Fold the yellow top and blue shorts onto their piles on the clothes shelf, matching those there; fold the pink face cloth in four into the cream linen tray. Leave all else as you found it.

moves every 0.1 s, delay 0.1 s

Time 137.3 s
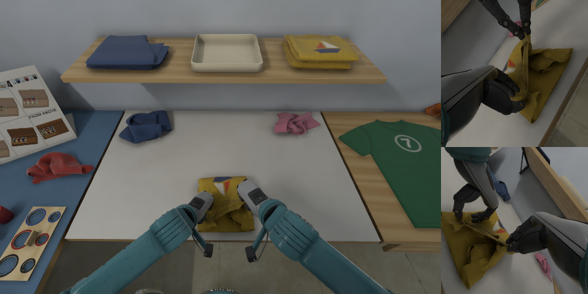C550 R518638317500594535453470583000t512540626i523549625m502553627e587610236 L488656314501599511462510408021t515471624i521434625m504435625e421612240 E500550

Lt500496500i500506500m500505500
L499501498t500496500i500506500m500505500
L499501498t500496500i500506500m500505500
L499501498t500495500i500507500m500506500
L499501498t500495500i500508500m500506500
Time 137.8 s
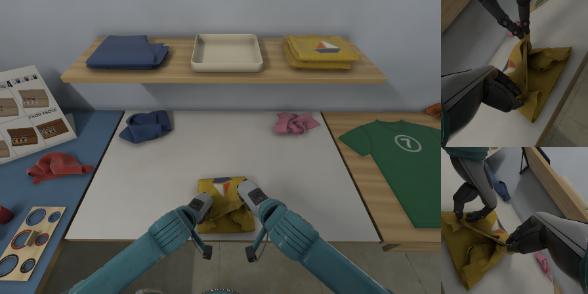C550 R518638317500594535453470583000t512540626i523549625m502553627e587610236 L488656313501599511462510408010t515466625i521441626m504442626e420612240 E500550

L499501498t500494500i500509499m500506500
Lt500494499i500509497m500507499
Lt500492499m500508499
Lt500491498i499506498m501504498
R500500500 Lt500482494i498510496m501506496
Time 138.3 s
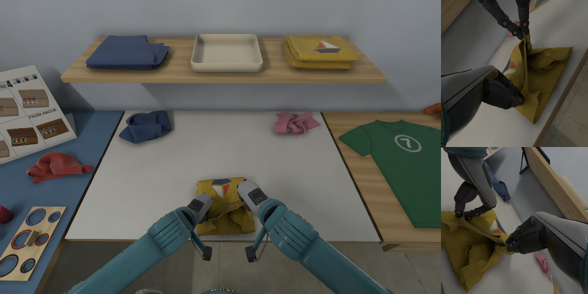C550 R518638317500594534453470583000t512540626i523549625m502553627e587610236 L487656312501599511462510408000t516464626i522450626m503449627e420612239 E500550

Lt501475491i497515494m501508495
Lt502474490
hold
Li493512495
hold
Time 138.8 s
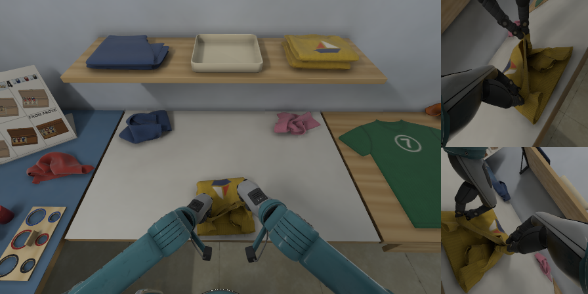C550 R518638317500594534453470583000t512540626i523549625m502553627e587610236 L487656312501599510462510408000t517463626i526452625m504452625e420612239 E500550

Li494513494
R500500500 L499501500
Li497514494
hold
hold
hold
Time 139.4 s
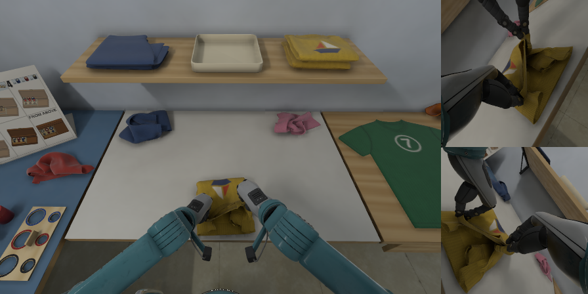C550 R518638317500594535453470583000t512540626i523549625m502553627e587610236 L487656312501599510462510408000t514463626i520451625m504452625e420612239 E500550

hold
Li500515494
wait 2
L500500500
L499499500501501501500
L499497500503501501500
L499495501504501501500
L499494501504502500500
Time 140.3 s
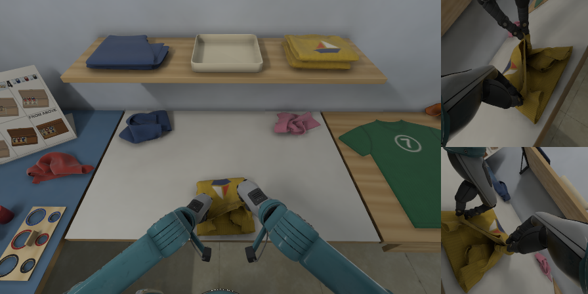C550 R518638317500594534453470583000t512540626i523549625m502553627e587610236 L487656312500599512461511409000t513463626i519450625m504452625e420612239 E500550

L499492501505503501500
L499491501505503501500
L499490501505502501500
L499489501505502500500
L499488502505502500500
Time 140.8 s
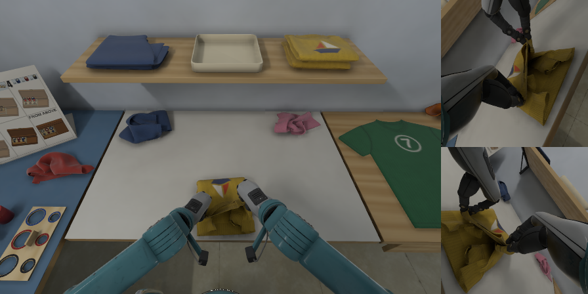C550 R518638317500594535453470583000t512540626i523549625m502553627e587610236 L486651313499598521457518411000t513463626i519450625m504451625e418611238 E500550

L499488502505502501500
L499487502506502501500e494498502
L498487502506502501500
L498487503505502500500
L499489503503501500500
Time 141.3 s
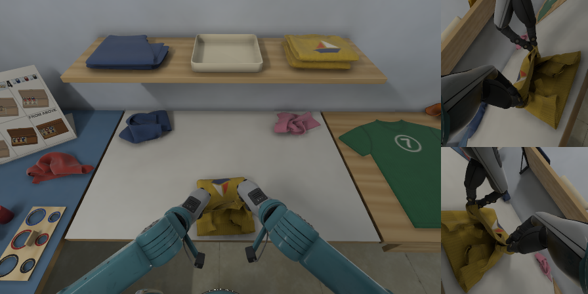C550 R518638317500594535453470583000t512540626i523549625m502553627e587610236 L486645314499595530454526415000t513463626i519450625m504451625e414610238 E500550

L499492502503501500500
L499495501
hold
hold
hold
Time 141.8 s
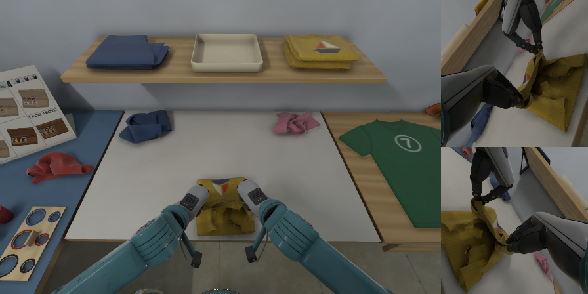C550 R518638317500594535453470583000t512540626i523549625m502553627e587610236 L485641315500594534453530417000t513463626i519450625m504451625e413610238 E500550

L501500501
R500497502499500500500 L501497502
R500495504 L500494504499500500500
R501492506498500500500e502498512 L500490507498500500500
R501489508e502497515 L500488509498500500500
R501486510498500500500 L500485512498500500500
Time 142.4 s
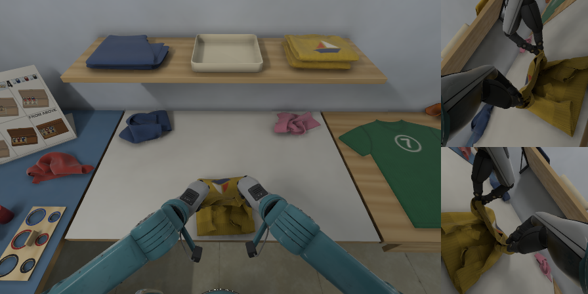C550 R519635319500595533453471584000t512540626i523549625m502553627e587610239 L486638317500595533453529417000t513463626i519450625m504451625e414610240 E500550

R500485512497500500500 L500483513497500500500
R500484513496500500500 L500482514497500500500
R501484514496500500500 L500482515497500500500
R501484514497500500500 L500483515497500500500
R500485515498500500500 L500484515497500500500
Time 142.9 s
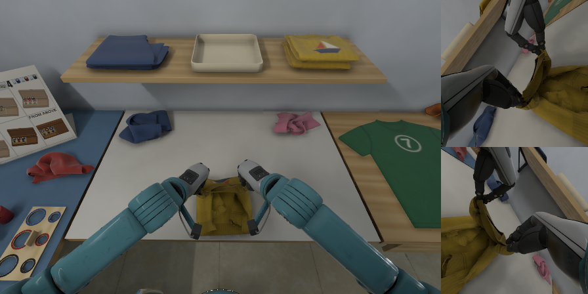C550 R519627325500596527453476585000t512540626i523549625m502553627e586608248 L485629324500596528453524415000t513463626i519450625m504451625e415609250 E500550

R500485515498500500500 L500484516
R500485516497500500500 L500484517498500500500
R500485517 L500485516498500500500
R500485517498500500500 L500486516497500500500
R500487515498500500500 L500487515
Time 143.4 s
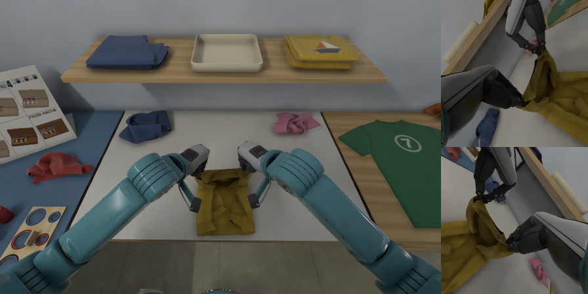C550 R519619333500597523453479586000t512540626i523549625m502553627e583606259 L485621332500597524453521414000t513463626i519450625m504451625e418606260 E500550

R500488514498500500500 L500489514498500500500
R500491511 L500491511
R500493508499500500500 L500493508
R500497504
L500499501
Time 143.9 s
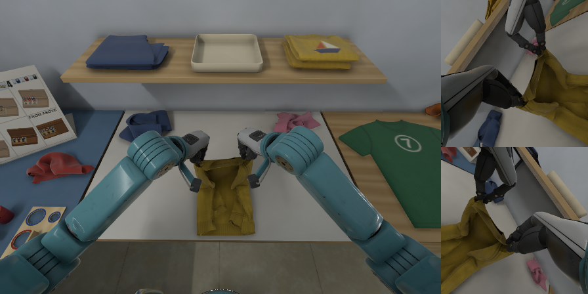C550 R519615339500598520453482587000t512540626i523549625m502553627e581603266 L486616338500598521453519414000t513463626i519450625m504451625e421603267 E500550

hold
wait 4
R500501497 L500501497
R500502493501500500500 L500502494
R501504490 L500504491501500500500
R501505487502500500500 L500505489
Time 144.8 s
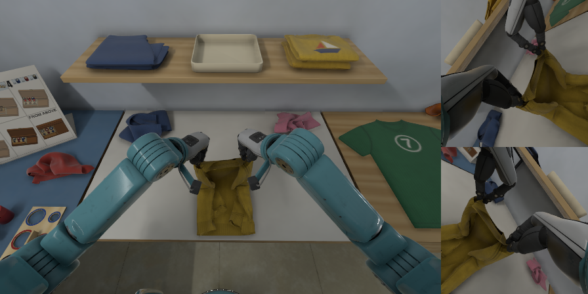C550 R519615337500598521453481586000t512540626i523549625m502553627e581603266 L486617337500598522453519414000t513463626i519450625m504451625e420604266 E500550

R500507485502500500500 L500507487501500500500
R500508483502500500500 L500508485502500500500
R501510481502500500500 L500510482503500500500
R501512479503500500500 L500511481
R500513479503500500500 L500512482502500500500
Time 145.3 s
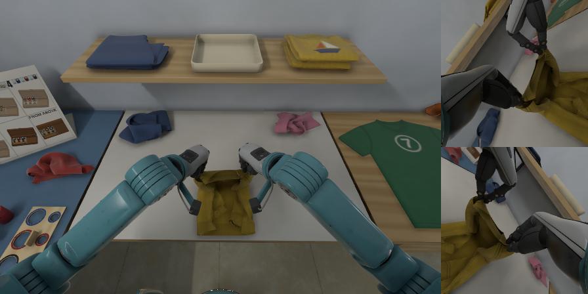C550 R519619330500597524453478586000t512540626i523549625m502553627e584606257 L486621330500597525453522415000t513463626i519450625m504451625e418606259 E500550

R500514480503500500500 L500513482503500500500
R500515481503500500500 L500514482503500500500e492503481
R501515481503500500500 L500515482502500500500
R501516481502500500500 L500516483502500500500
R501518482502500500500 L501517484503500500500
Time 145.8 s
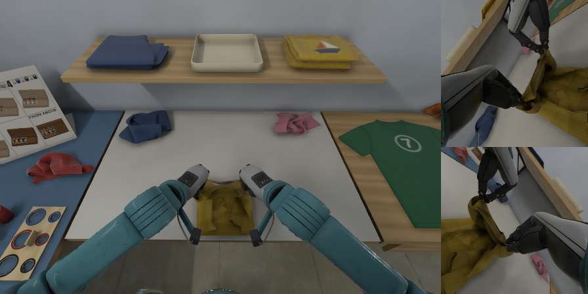C550 R519627319500595530453473584000t512540626i523549625m502553627e588609245 L486628320500596529453526416000t513463626i519450625m504451625e415608249 E500550

R501519483502500500500 L500518484503500500500
R501519484503500500500e506499479 L500519485502500500500
R500519485e505499481 L500519486502500500500
R500520486502500500500e502499482 L501519487502500500500
R501521488 L500519488502500500500
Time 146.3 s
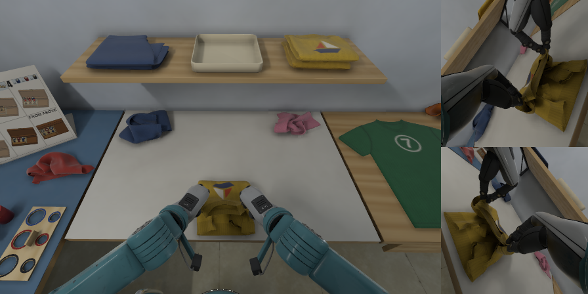C550 R520637310500594534453470583000t512540626i523549625m502553627e590609233 L486638312500594534453530417000t513463626i519450625m504451625e413610238 E500550

R501521489502500500500 L500519489
R500520490 L500519491501500500500
R500519491501500500500 L501518493501500500500
R500516494501500500500 L500515494501500500500
R501514495 L500513495501500500500
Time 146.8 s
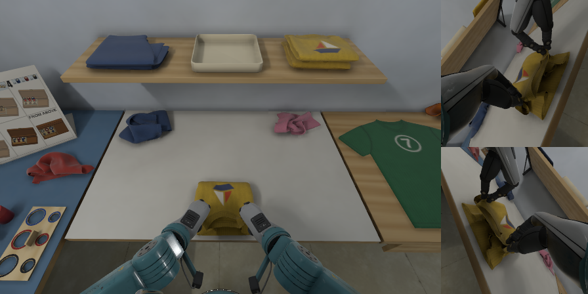C550 R520646306500593536453468582000t512540626i523549625m502553627e590608225 L486647307500593536453531418000t513463626i519450625m504451625e413610230 E500550

R500511496501500500500 L500510496501500500500
R500508497 L500508498
R500505499 L500504499
hold
hold
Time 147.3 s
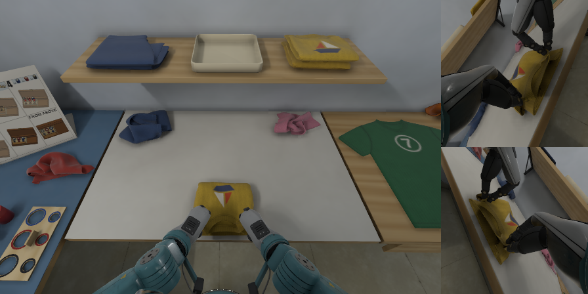C550 R520651304500593538453467582000t512540626i523549625m502553627e589608221 L486651306500593537453533418000t513463626i519450625m504451625e413610227 E500550

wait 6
R499501500 L502501500
R498502500 L504503500
R498503500 L506503500
R498503500 L505502500
L503501500
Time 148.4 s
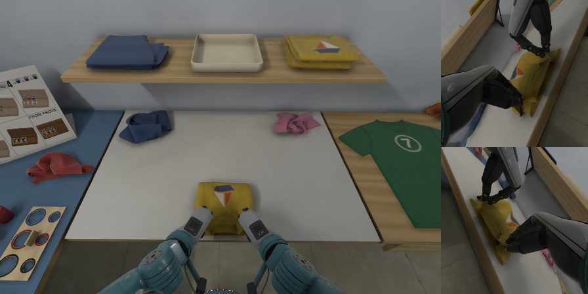C550 R519652304500593538453467582000t512540626i523549625m502553627e588609221 L487652306500593537453532418000t513463626i519450625m504451625e415611227 E500550

L501501500
hold
R500501500
hold
hold
hold
